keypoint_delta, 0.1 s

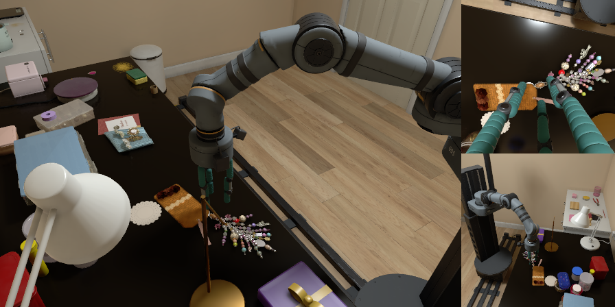R -40 668 665, 2 100 0, 99 -2 -12, 48. Base. Camera 1487, 0 62 78, 100 0 0

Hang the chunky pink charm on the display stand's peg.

R501516500496499501497501501
